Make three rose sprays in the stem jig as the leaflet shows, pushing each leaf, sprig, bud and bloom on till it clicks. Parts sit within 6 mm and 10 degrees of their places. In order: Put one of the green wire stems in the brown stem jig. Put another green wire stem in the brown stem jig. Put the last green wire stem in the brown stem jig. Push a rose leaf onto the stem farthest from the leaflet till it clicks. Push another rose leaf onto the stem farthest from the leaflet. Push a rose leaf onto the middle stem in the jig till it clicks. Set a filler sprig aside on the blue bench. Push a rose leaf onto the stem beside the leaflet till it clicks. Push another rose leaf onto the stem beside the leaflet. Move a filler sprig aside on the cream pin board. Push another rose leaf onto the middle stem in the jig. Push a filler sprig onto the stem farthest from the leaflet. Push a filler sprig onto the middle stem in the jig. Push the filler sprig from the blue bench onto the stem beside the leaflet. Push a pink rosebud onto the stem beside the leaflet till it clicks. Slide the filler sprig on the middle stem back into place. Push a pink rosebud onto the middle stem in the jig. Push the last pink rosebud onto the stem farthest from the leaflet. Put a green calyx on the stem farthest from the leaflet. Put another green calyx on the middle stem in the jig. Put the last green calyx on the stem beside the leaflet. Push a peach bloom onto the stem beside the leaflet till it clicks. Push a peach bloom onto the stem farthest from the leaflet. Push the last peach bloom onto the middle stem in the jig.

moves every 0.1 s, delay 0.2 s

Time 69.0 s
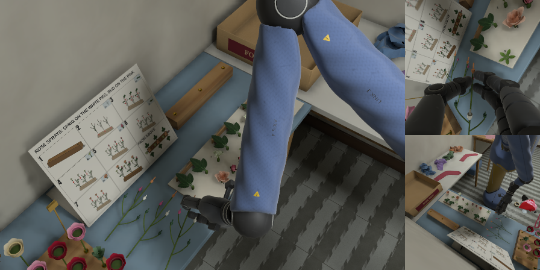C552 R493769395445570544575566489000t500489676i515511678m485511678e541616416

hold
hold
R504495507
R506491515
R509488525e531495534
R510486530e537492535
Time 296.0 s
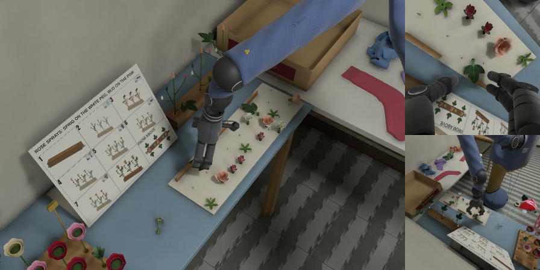C552 R498774448481598501497500400062t500458676i515541678m485542678e604629470

R502499499500494500500t500508500i500491499m500492500
R502499500500487500500t500512500i500488499m500488500
R504499500500479499500i500488500m500488500
R504498500500472499500t500512500i500489500m500488500
R504498499500468498500t500511500i500489500m500488500
R504499500500467498500t500511500i500488500m500488500
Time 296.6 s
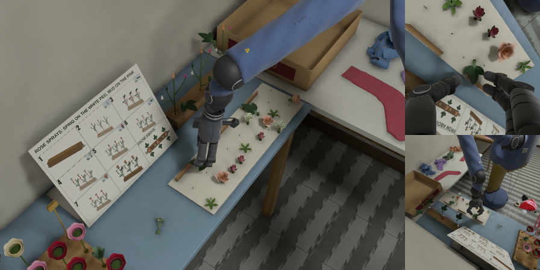C552 R499774448483598496525500403037t500470676i515529678m485529678e604627469

R504499500500467498500t500501500i500499500m500499500e487493492
R505499500500467499500t500502500i500499500m500499500
R505498500500467499500t500501500i500499500m500499500
R506498500501467499500
R505499499501467499500
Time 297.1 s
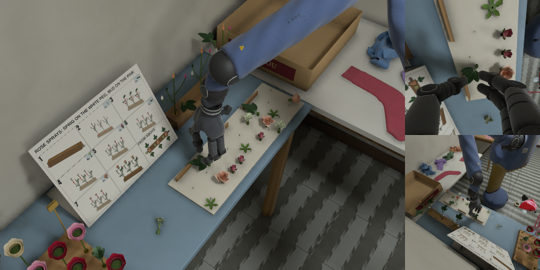C552 R501774448490599489572499431022t500478676i515522678m485522678e599622464

R504499499501467499500t500503500i500497500m500497500
R504499499502468499500t500501500i500499500m500499500
R505498499502468499500t500501500i500499500m500499500
R505498499501467500500m500499500
R505498499501467500500t500501500i500499500
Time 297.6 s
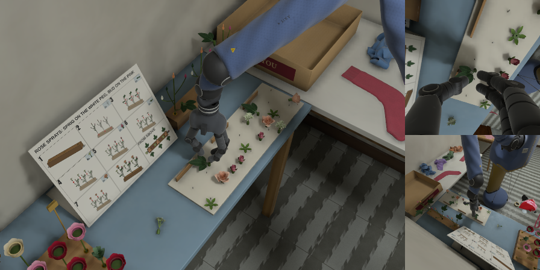C552 R503775448499599489599499484015t500481676i515518678m485518678e590616457

R505499499502467500500e477489481
R505499499502467500500m500499500e477488480
R505499499502467500500t500501500i500499500e480490481
R505499499501468501500e483492483
R506499499501468501500t500501500i500499500m500499500
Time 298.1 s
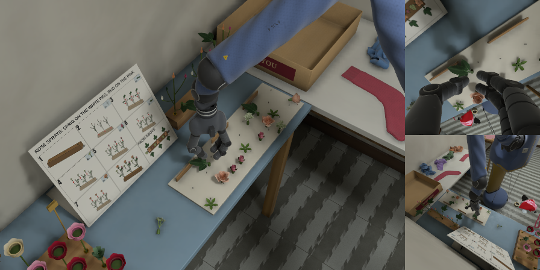C552 R505775448506600493590498543013t500482676i515517678m485517678e581608446

R506498499501467501500t500501500
R505499499501467502500
R505499499501469502500
R504499500501476501500
R503499499500483501500
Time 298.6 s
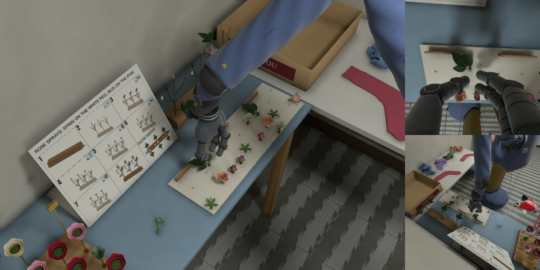C552 R507775448505600500545498589011t500483676i515517678m485516678e575601437

R502498499500491501500
hold
R502498500
hold
hold
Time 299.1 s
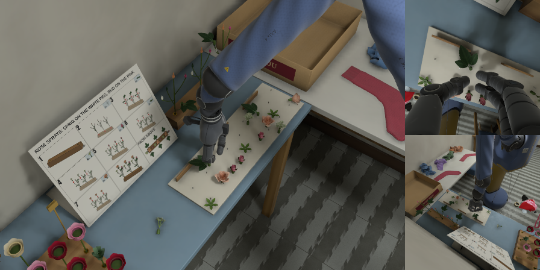C552 R508776448504600501531498595011t500483676i515517678m485516678e574600434

hold
R501504499
R500510498
R500517497500500499500
R500519497
R501517498
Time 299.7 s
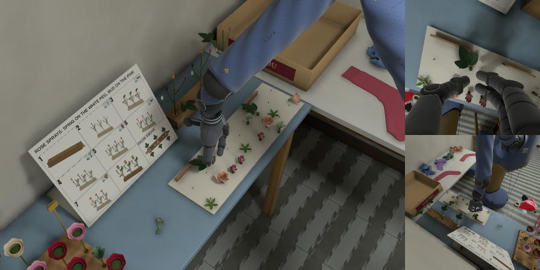C552 R508779447505600501531498595011t500483676i515517678m485516678e571603436

R502512499
R502507499
R502504499
R501501499
Rt500499500
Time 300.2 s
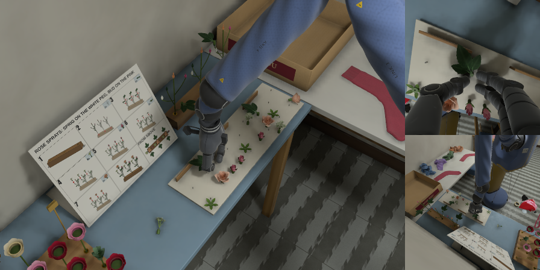C552 R508787447505600501531497595011t500483676i515517678m485516678e568608438

hold
Rt500499501
Rt500499501
Rt500498501
Rt500498501
hold
Rt500503501i500496500m500496500
R500499499t500504500m500495500
R498498499t500505500i500495500
R497499500t500506500i500495500m500495500
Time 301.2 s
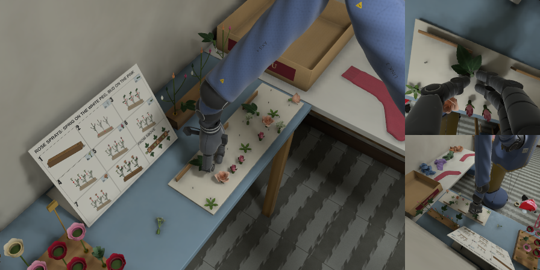C552 R508787447505600501531498595005t500486677i515513678m485513678e568608438

R498499500t500505500i500495500m500495500
Rt500499500i500499500m500495500
R500499500t500502499i500498499m500499500
Rt500503498i500497498m500500499
hold
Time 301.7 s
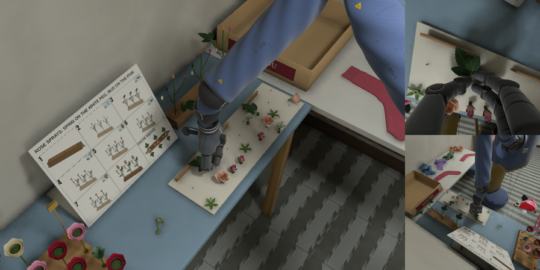C552 R507787447505600501531498595000t500488677i515511678m485508678e568609438

Rt500505499i500496499m500499499
Rt500504499
R501496499t500503499
R501495499t500502499
R501491500
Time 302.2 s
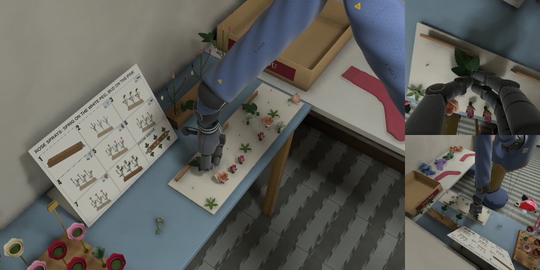C552 R506786447505600501531497595000t500490676i515512679m485507677e568608438

R502487500
R501480499
R501476499e504488492
R501479499
R501485499
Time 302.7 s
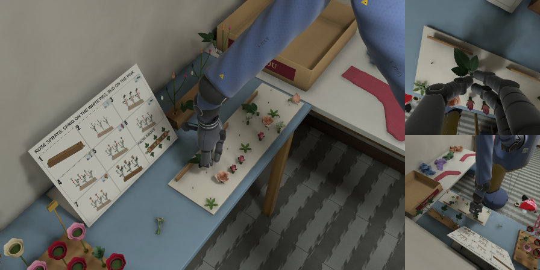C552 R506779447505600501531497595000t500490676i515511679m485507677e571603435

R501492500
R501496500
hold
hold
hold
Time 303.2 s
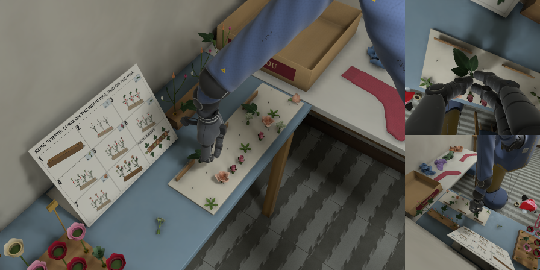C552 R506776447505600501531497595000t500490676i515511678m485507677e572600433

R503491504501501501500
R505483510
R507472517500502501500
R507464523500503501500
R504459527501503501500e524489505
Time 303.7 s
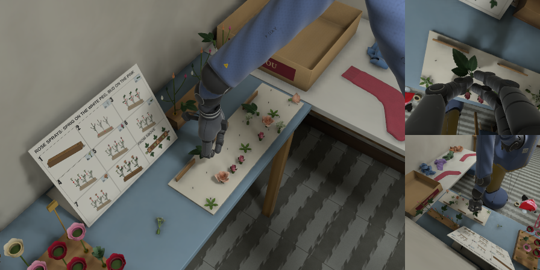C552 R508770451504600501533497595000t500490676i515511678m485507677e577597433

R501458528501503501500e525494510
R498459530501503501500e525500515
R495460531501503501500e521502514
R493462533501503501500e511502507
R491464534501504501500i500496498
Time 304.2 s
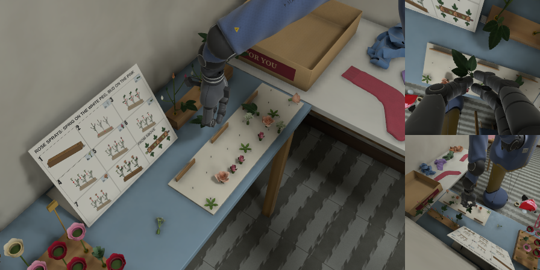C552 R507749466502600502538497593000t500490676i515511678m485507677e592591437

R489468535502504500500t500503499i500495498
R486471536502503501500t500502499i500496498
R483477538502503501500
R482482541501503501500
R479490543501503501500i500497499
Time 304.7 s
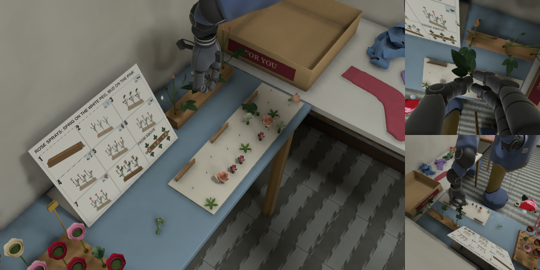C552 R499733486500600504544496590000t500490676i515510678m485507677e591591436

R477497544502503502500
R477505542502503502500
R477511541502503502500
R477518539502504502500
R479522536502503502500
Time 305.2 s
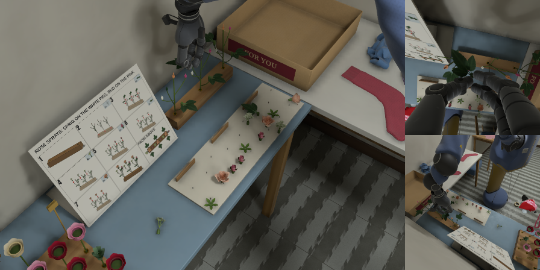C552 R486733508499600505549496587000t500490676i515511678m485507677e578603440

R484519527502502502500i500496498
R490512517t500503499
R496504507501501501500
R500500501t500502499i500497499
hold
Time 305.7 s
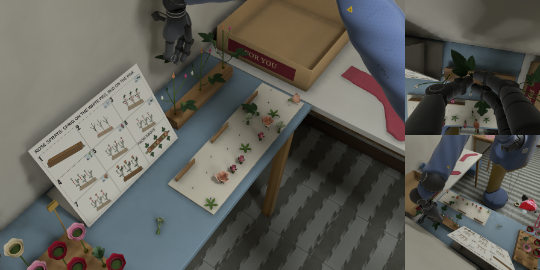C552 R478742521498600506552496585000t500491676i515510678m485507677e569616444

R501499499501500501500
hold
hold
hold
R499498495
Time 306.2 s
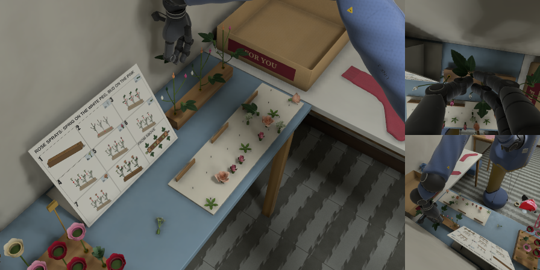C552 R478742521497600507552496585000t500490676i515511678m485507677e569616444

R496500491
R492502484499500500500
R489504479498500501500
R487504476498500501500
R488504475e492510502
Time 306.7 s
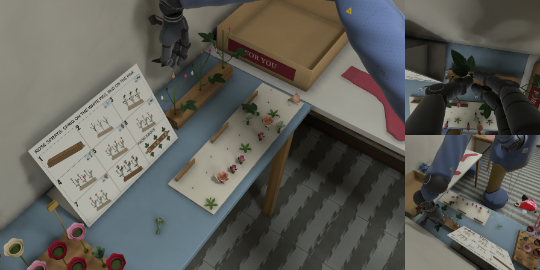C552 R474744515497600506552497585000t500490676i515511678m485507677e567616443

R491504475499501501500e493508502
R494505475e495506501
R499504478e496504500
R503504481e497505502
R505505487
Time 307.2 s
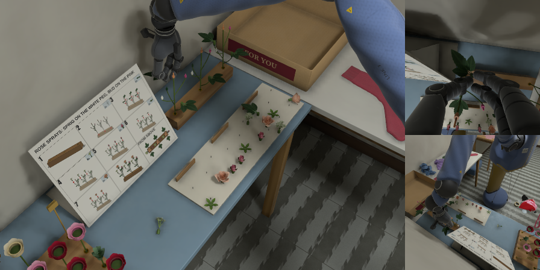C552 R470747502496600505553498585000t500490676i515511678m485507677e567615442

R505505492
R504504497
R502504499
R502504499
R501503499
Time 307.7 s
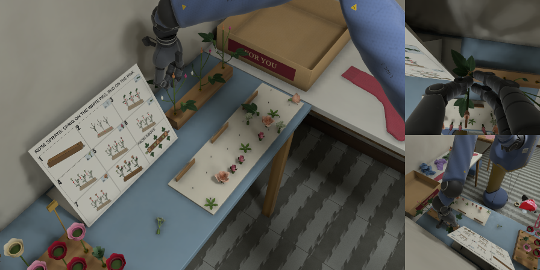C552 R471751499496600504553499585000t500490676i515511678m485507677e568615443

R501501499
R501500499
hold
R502498499
hold
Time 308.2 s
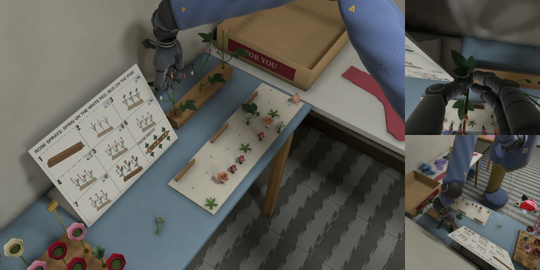C552 R471752499496600504553499585000t500490676i515511678m485507677e568616444

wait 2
Rt500501500i500498499
Rt500499500i500499500
Rt500498500i500502500m500502500
Rt500497500i500503500m500503500
Rt500496500i500505500m500505500
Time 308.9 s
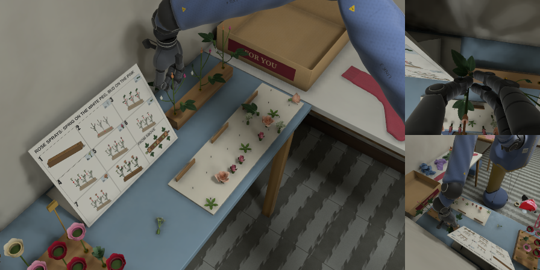C552 R471752499496600504553499585000t500489676i515511678m485507677e568616444

Rt500492500i500508500m500509501
Rt500484500i500515500m500517501
Rt500481500i500517500m500520501
hold
Rm500509500
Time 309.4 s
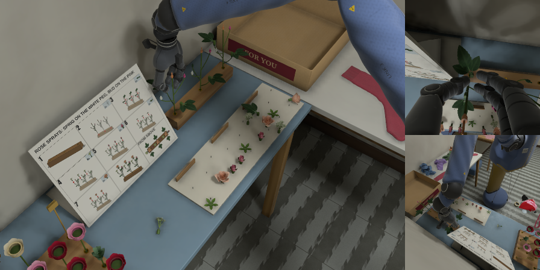C552 R471752499496600504553499585021t500477676i515522678m485520678e568616444

hold
hold
R501498500
R500498502
R499497505
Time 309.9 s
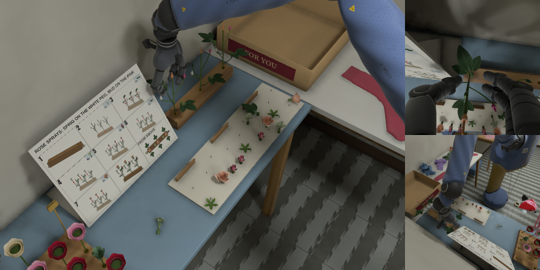C552 R471752500496600504553499585044t500466676i515532678m485532678e568616444

R498497508
R498496509
R498497507
R498497505
R499498504
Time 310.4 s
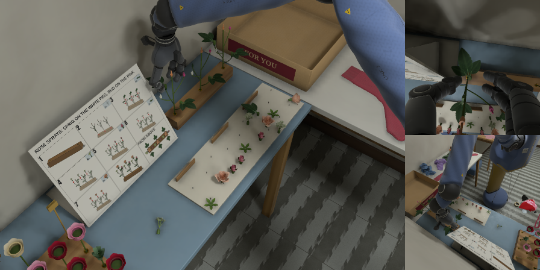C552 R469752503496600504553499585044t500466676i515532678m485532678e566618444

R499498504
hold
R500498501500500500500
hold
hold
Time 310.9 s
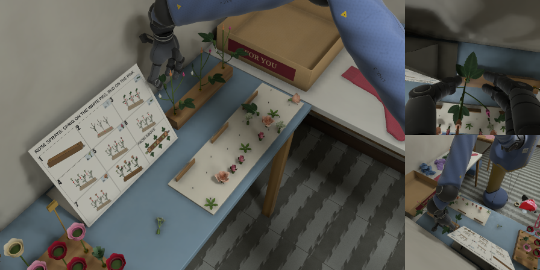C552 R468752505496600504553499585044t500466676i515532678m485532678e565619444

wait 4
R501498500
hold
R501497500
hold
hold
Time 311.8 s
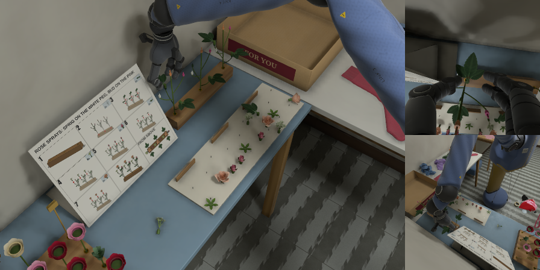C552 R468752506496600504553499585044t500466676i515532678m485532678e564619444

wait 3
R502497499
R503496498
R505493499t500500501
R507491502
R507491506t500500501
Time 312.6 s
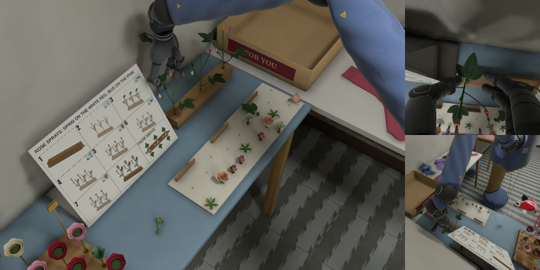C552 R468751506496600504553499585044t500466676i515532678m485532678e565618443

R507494508t500500499
R506496508t500500499
R505498506
hold
hold
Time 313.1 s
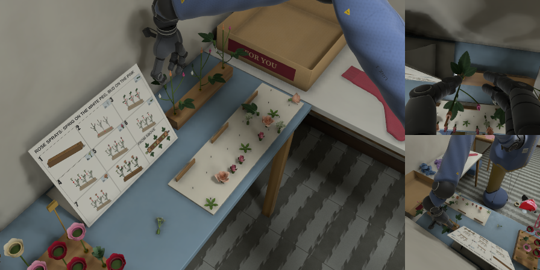C552 R471748509496600504553499585044t500466676i515532678m485532678e567618444

hold
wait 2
R502499499
R502500499
R502502500
R502503500
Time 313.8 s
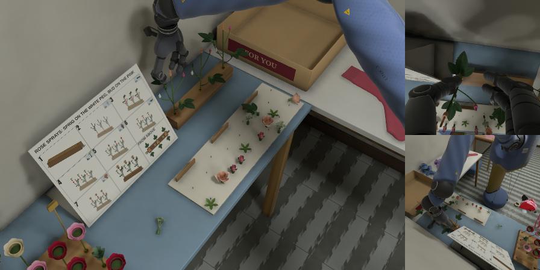C552 R471749510496600504553499585044t500466676i515532678m485532678e567618444

R502502499
hold
R502499499
R502499499
hold
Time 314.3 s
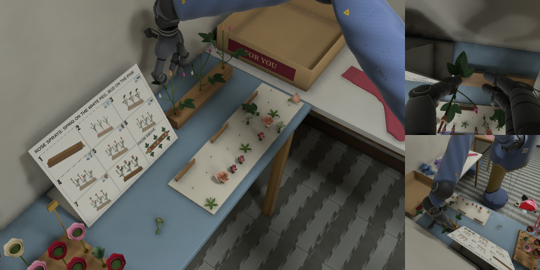C552 R472750510496600504553499585044t500466676i515532678m485532678e567618445

Rt500500501
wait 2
R502499499
Rt500499500
R502500499
hold
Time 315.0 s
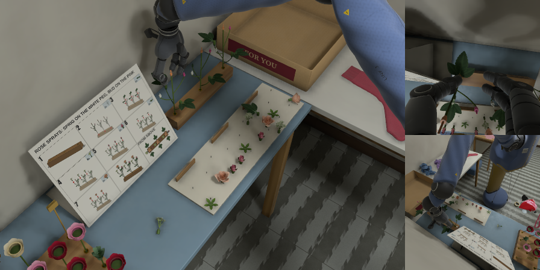C552 R472750510496600504553499585043t500467677i515532678m485532678e567619445

R501500499
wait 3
R501500499t500498500
hold
hold
R503499500
R504499500t500499501
R504499498
